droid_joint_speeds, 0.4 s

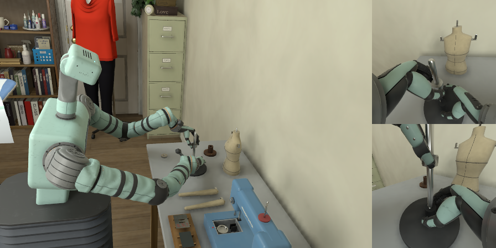R joints 72 10 -64 58 61 -26 67, 584 186 28, -12 71 -70, 96 26 11, 48, tips 13 11 104, 18 69 105, 3 73 106. L joints 43 35 -17 114 55 -110 122, 583 192 134, 33 -43 -84, -78 -62 1, 28, tips 13 -19 105, 18 -59 105, 3 -60 106. Torso joints 206. Base. Camera 231 -1056 860, 21 88 -43, 98 -21 6

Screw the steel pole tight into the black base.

[0.00, -0.01, 0.00, 0.00, -0.02, -0.01, 0.02, 0.41, 0.000, 0.000, 0.000, 0.000, 0.000, 0.000, 0.000, -0.011, 0.000, 0.14, -1.05, 0.18, -0.34, -0.85, -1.42, 1.28, 0.66, 0.000, 0.000, 0.000, 0.000, 0.000, 0.000, 0.000, 0.000, 0.000, 0.001, 0.000, 0.000, 0.000]
